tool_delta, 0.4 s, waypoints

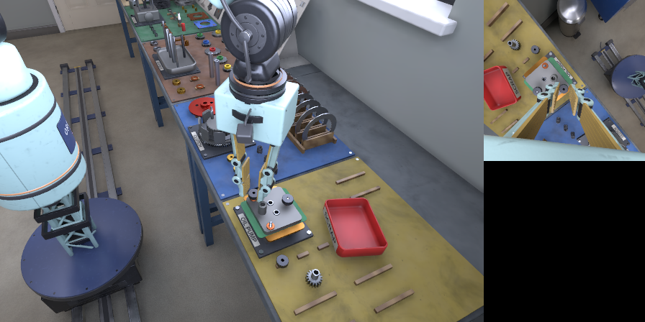R 25 492 434, 0 100 0, -91 0 40, 28. Camera 584, 0 69 72, 100 0 0

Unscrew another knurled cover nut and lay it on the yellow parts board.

R500499500500500466492
